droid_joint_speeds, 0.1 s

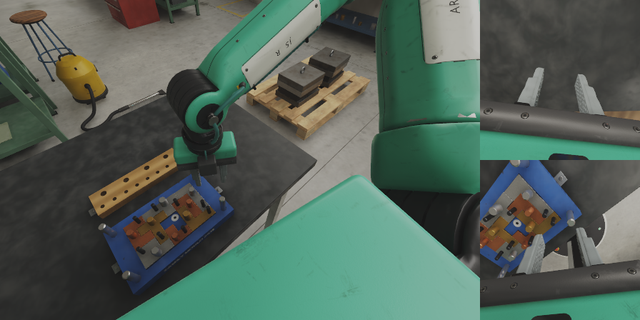R joints 127 31 -120 136 -73 62 112, 368 -106 178, 1 2 -100, -34 -94 -2, 45. L joints 88 64 -86 111 -90 92 -43, 535 349 148, 1 0 -100, -100 0 -1, 45. Torso joints 648. Base. Camera 120 -37 571, 52 -31 -79, -51 -86 0

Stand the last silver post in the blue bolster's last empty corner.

[0.11, 0.68, -0.19, 0.01, -0.02, 0.30, -0.62, 0.59, 0.00, 0.00, 0.00, 0.00, 0.00, 0.00, 0.00, 0.59, 0.000, 0.000, 0.000, 0.00]
